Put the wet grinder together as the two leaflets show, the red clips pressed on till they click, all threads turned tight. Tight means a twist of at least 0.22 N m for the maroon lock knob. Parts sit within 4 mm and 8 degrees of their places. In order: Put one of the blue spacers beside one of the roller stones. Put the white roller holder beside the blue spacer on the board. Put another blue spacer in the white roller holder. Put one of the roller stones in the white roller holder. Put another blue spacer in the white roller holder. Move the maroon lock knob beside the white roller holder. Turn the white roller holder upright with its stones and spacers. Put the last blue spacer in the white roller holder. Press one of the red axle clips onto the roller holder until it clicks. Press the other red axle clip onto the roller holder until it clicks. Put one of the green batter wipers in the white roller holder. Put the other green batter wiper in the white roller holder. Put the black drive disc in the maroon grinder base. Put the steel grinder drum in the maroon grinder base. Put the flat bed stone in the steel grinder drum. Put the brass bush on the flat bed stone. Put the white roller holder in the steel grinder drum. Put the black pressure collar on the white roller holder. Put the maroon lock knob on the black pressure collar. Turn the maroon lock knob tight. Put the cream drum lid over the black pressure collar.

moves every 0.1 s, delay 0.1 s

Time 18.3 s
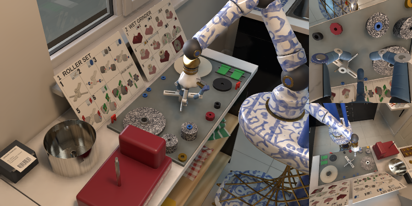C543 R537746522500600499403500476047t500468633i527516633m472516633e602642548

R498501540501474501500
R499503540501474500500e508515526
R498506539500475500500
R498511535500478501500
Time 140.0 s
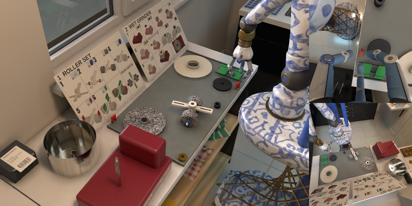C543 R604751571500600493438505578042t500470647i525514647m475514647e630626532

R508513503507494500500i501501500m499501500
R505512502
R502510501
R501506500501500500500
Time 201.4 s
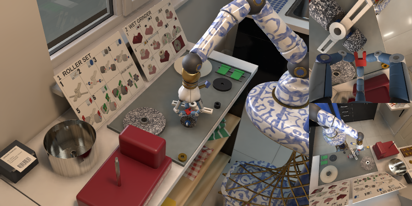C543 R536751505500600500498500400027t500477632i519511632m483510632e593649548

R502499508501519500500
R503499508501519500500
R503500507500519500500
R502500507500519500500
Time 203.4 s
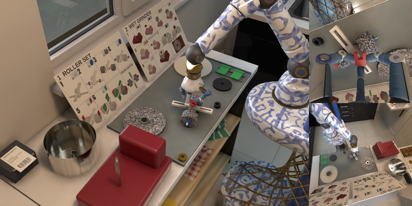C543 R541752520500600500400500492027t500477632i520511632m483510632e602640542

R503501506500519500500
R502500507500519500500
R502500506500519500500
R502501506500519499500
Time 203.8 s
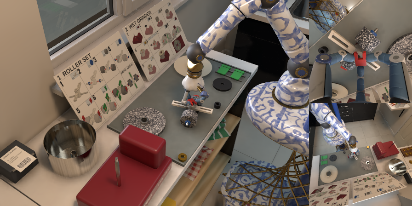C543 R542752523500600500402500517027t500477632i520511632m483510632e602639541

R502501506500519499500
R502500507500519500500i496496497m500499499
R502500506500518500500
R502501505500516500500
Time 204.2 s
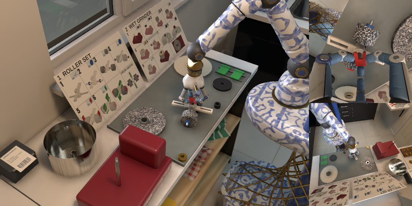C543 R543752525501600499410501545027t500477632i519511632m483510632e603638540

R501501504501512500500
R501500503501508500500
R501500502500504500500
R500500501500502500500
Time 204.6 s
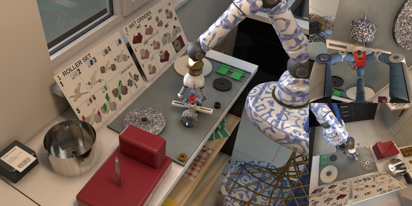C543 R543753527500600500421501561028t500477632i519511632m483510632e604638539

hold
R500499500
hold
hold
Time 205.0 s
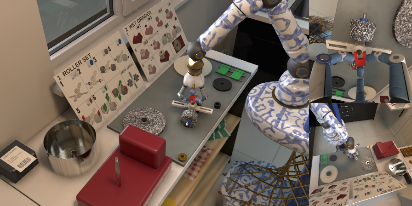C543 R543752527501600500422501562028t500476632i519511632m483510632e604638539

hold
R501502499
R502504498
R502505497
R501504498
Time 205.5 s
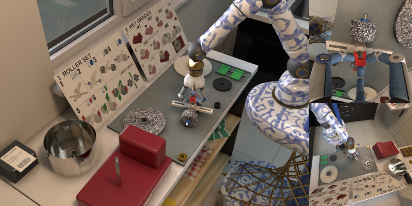C543 R544754527500600500422500562028t500477632i519511632m483510632e603638538

R500503499
R500502500
hold
hold
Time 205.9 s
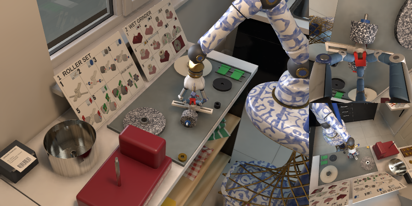C543 R544755526501600500422501562028t500476632i519511632m483510632e603638538

hold
R500501500
R500503501
R501504501
hold
R500499500
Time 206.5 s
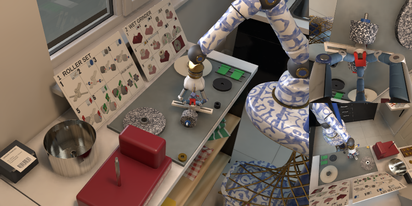C543 R544756527500600500421500562028t500477632i519511632m483510632e602639538

hold
R500500500
hold
hold
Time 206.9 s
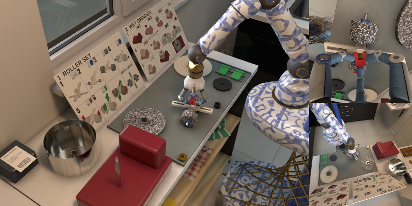C543 R544756527500600500422501562028t500477632i519511632m483510632e602639538

hold
Rt500503499i497496499
Rt500501499i499499499
Rt500499500i501500500m499500500
Rt500498500i501501500m499501500
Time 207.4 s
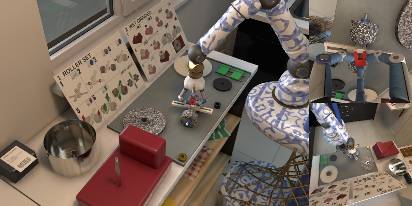C543 R544756527500600500422501562028t500476632i519511632m483510632e602639538

Rt500498500i502501500m498501500
Rt500497500i503502500m497502500
Rt500496500i505503500m494503500
Rm494503500
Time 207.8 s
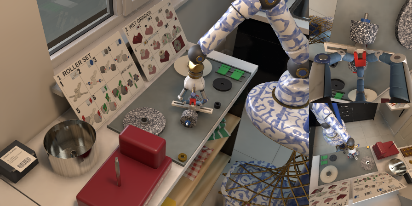C543 R544756527500600500422501562032t500474632i521512632m481511632e602639538

Rt500498501i503502501m496503501
Rm498502501
hold
hold
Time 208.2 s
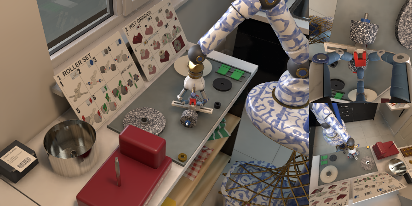C543 R544756527500600500422501562042t500471633i525515633m475514632e602639538

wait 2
R500492500
R500484500
R500482500
R500484500
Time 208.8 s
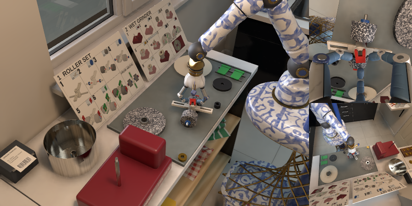C543 R544752527500600500422500562042t500471633i525515633m475514633e604637538

R500490500
hold
hold
hold
Rt500498502i502501502m498501502
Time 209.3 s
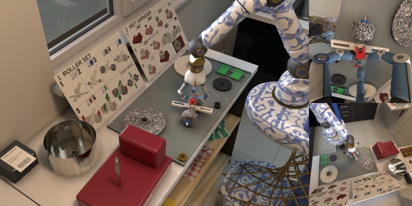C543 R544748527500600500422501562042t500471633i525515633m475514633e606636538

Rt500488509i512506510m488507510
Rt500468515i528516515m471516515
Rt500457512i537521512m462522512
Rt500464505i533519504m467519504
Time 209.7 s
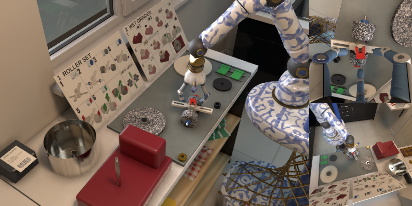C543 R544748527500600500422501562101t500441648i550529648m449529648e606636538

Rt500478499i521512499m479512499
Rt500490498
Rm497502499
hold
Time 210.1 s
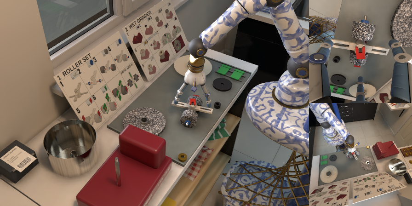C543 R544748527501600500422501562142t500419647i571541647m429541647e606636538

R500499501499501500500t500508500i495497500m505497500
R500499501497503499500t500513500i490494500m509495500
R500498501496504498500i490495500m510494500
R500498501496506498500t500508499i491495499m509495499
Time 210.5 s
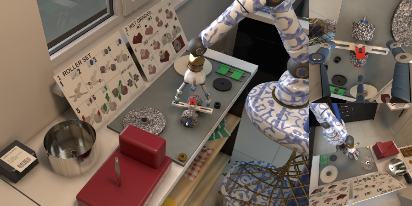C543 R544748527501600497423503564130t500429647i564537647m436537647e606636539

R500497500495507498500t500505500i491495500m509495500
R499496501493509497500t500505500i491495500m510494500
R499496501491511496500t500505500i490494500m510494500
R500497502490512496500t500506500i491494500m510494500
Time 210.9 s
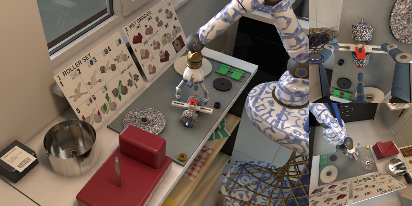C543 R544746527505599486433514573105t500437647i551530647m449529647e606637542

R500496502490512496500t500507500i491494500m510494500
R500495502491512496500t500508500i490494500m510494500
R500496501491512496500t500508500i490494500m510494500
R500496501490512496500t500508500i490494500m510494500
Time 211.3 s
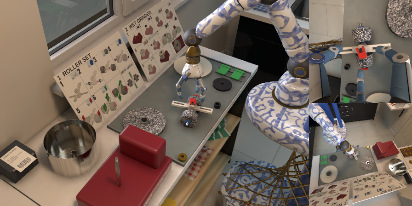C543 R544745527507596472449528581081t500446647i540523647m461522647e606638547

R500496501490512496500t500508500i489494500m511494500
R501496502490512496500t500509500i489494500m510494500
R501496502490512496500t500512500i495497500m505497500
R501496501490512496500t500512500i495497500m504498500
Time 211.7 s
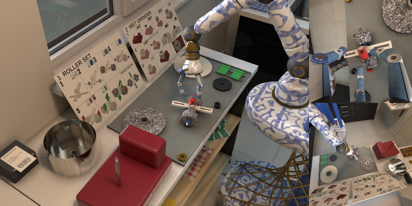C543 R544743527506591458464541584058t500455647i529517647m471516647e606639551

R500496501490512496500t500512500
R500496501490512495500t500503499i493496498m507496498
R501496502490512495500t500511496i483491493m517491493
R501496502490512496500t500501500i499500500m501500500
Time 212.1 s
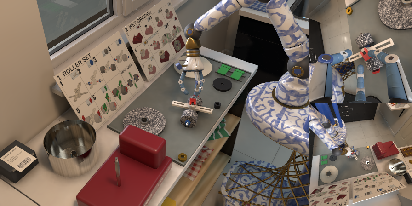C543 R544741527503583445482555582043t500467646i524513646m476514646e607641556

R501496501491512496500t500508498i495497498m505497498
R500497501491511496500t500498502i509505503m491505503
R500499501492509497500t500499501
R501501501493508498500
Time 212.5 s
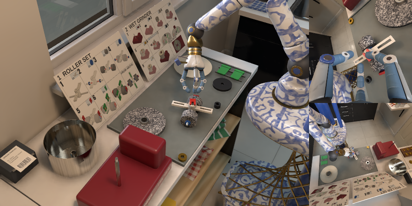C543 R544740527498575434498566575035t500472646i521512645m479512645e608642560

R501503500495506498500
R501507500497504498500
R500508500
R500506500499501500500
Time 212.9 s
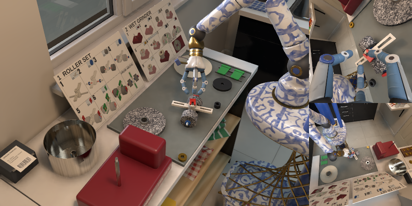C543 R544742527494571430506571570043t500470646i526515646m475515646e607644563

R500504500
R500503500
hold
hold
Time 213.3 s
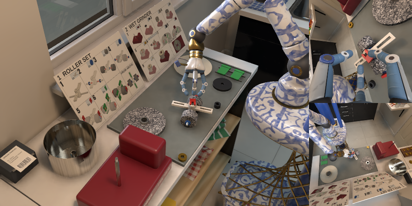C543 R544743527494570429506571570043t500470646i526515646m475515646e607645564

hold
R500500500
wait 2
R500507500
R500515499
R500517500
R500515500
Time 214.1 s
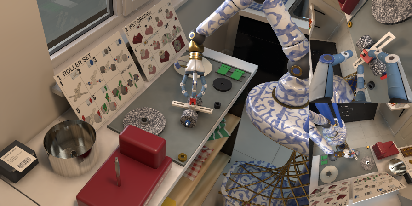C543 R544747527494570429506571570043t500470646i526515646m475515646e605647566

R500510500
R500506500
hold
hold
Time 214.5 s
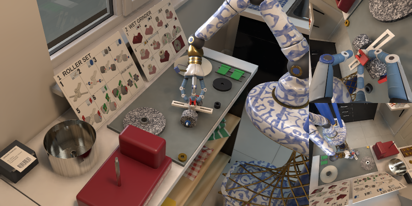C543 R544751527494570429506571570043t500470646i526515646m475515646e603649567

hold
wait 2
Ri493496500m507496500
hold
hold
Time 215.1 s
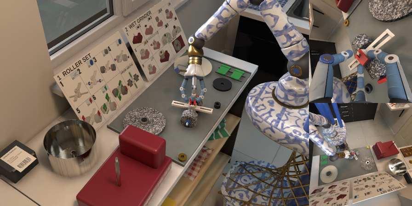C543 R544751527494570429506571570039t500470646i523513647m477513646e603649567

Ri497498500m503498500
Ri496498500m503498500
Ri495498500m505498500
Ri493498499m506497500
Ri492498498m508498499
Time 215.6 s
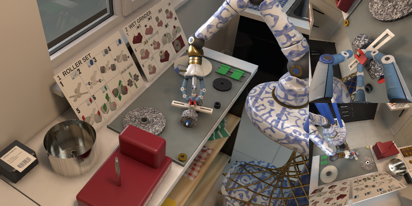C543 R544751527494570429506571570033t500470646i519510647m480511647e603649567

Ri492498497m509498498
Ri492499496m509499496
hold
hold
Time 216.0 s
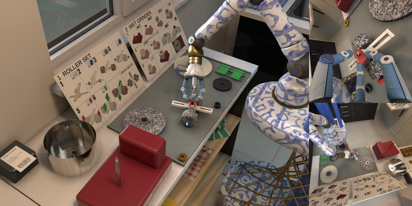C543 R544751527494570429506571570032t500470646i519510647m481509648e603649567

R500492500
R500485499501500500500
R499479496506501499500
R498478492512501497500
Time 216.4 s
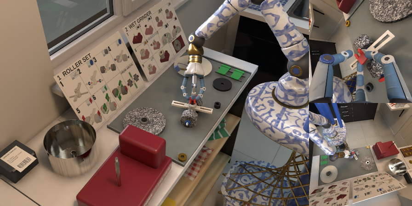C543 R544748527494571430506571570032t500470646i519510647m481509647e605647565

R497484487518502495500
R495491484522502494500
R495496482524502494500
R495499482525502494500
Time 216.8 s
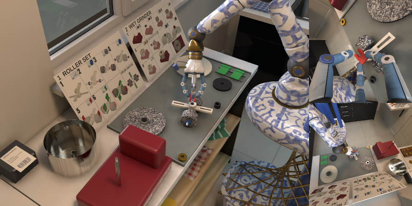C543 R543742523497586449512551585032t500470646i519510647m481509647e608638550

R495500482525502494500
R494500482525503494500
R495501482525503494500
R495502482526502494500
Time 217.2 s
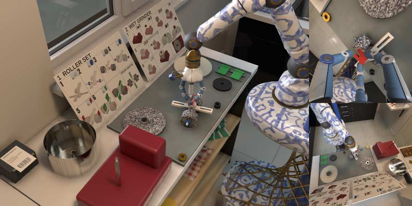C543 R541742516504598482519517597032t500470646i519510647m481509647e605636533

R495502482526502494500
R495503482526502494500e480519464
R496505482526502495500
R495507483525503495500
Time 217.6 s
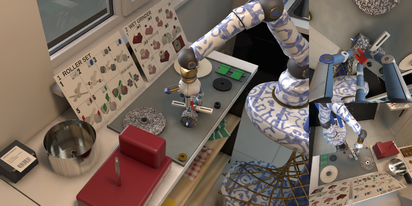C543 R539743509513597519522479595032t500470646i519510647m481509647e598642517

R495510482525503494500
R496513483525502494500
R497517485523502495500
R497520488518501496500
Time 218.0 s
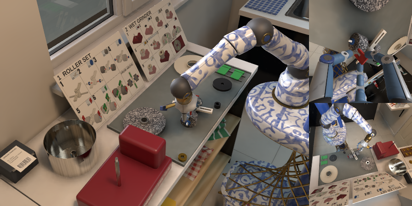C543 R537746503521583552523444580032t500470646i519510647m481509647e588657500

R498519494511501497500
R500515498
R501510501
R501505501
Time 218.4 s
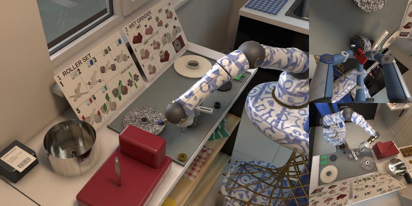C543 R536754500526571565522430568032t500470646i519510647m481509647e583671491

R500502500
hold
hold
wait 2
R501505501
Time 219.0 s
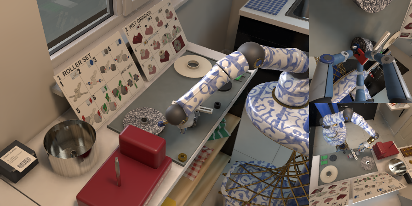C543 R536755500526572565522430569032t500470646i519510647m481509647e583671491

R501510502501499501500
R500512502
R500512500
R500511501
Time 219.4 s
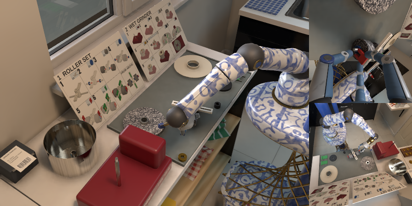C543 R536758500525571566522430568032t500470646i519510647m481509647e583672491

R501509501
R501506501
R500503500
R500501500
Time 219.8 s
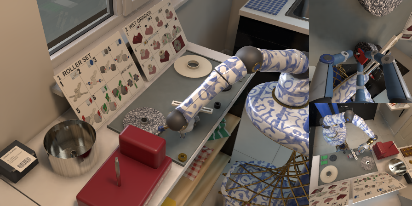C543 R536762501525571566521430568032t500470646i519510647m481509647e582675490

hold
R500500500
hold
hold
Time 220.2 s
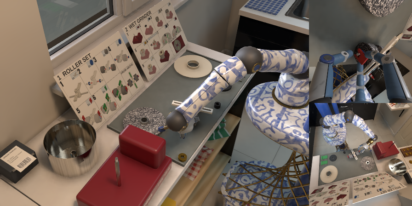C543 R536762501525571566522430568032t500470646i519510647m481509647e582675490

hold
hold
Ri499500500m500501500
Ri499500500m500501500
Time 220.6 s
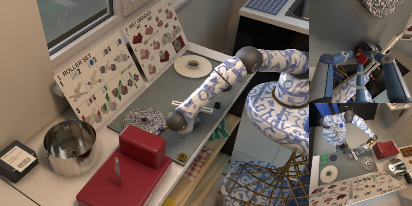C543 R536762501525571566522430568032t500470646i519510647m481509647e582675490

Rt500499500i501500500
Rt500498500i501501500m499500500
hold
Rt500501500m499500500
